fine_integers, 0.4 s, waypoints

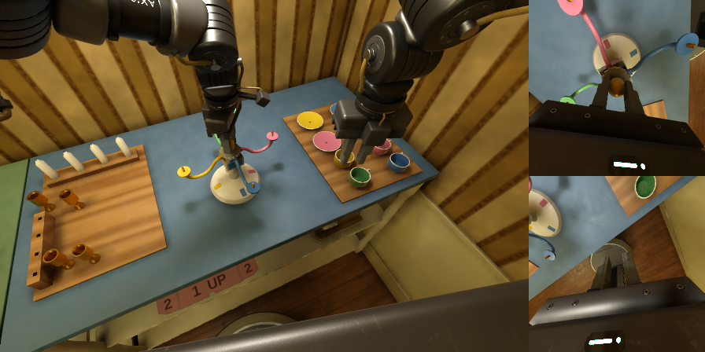R 411 -236 1010, 0 0 -100, -14 -99 0, 22. L 560 5 933, 0 0 -100, -93 35 0, 25. Base. Camera 124 -13 1378, 59 -9 -80, -16 -99 0
41091,-23585,101018,-31309,2223,-4,2212,56022,496,93311,17806,-25805,23,2520,0,0,0

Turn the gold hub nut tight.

41016,-23528,101057,-31314,2225,-22,2212,56154,728,93813,5695,-30889,69,25,8,0,3
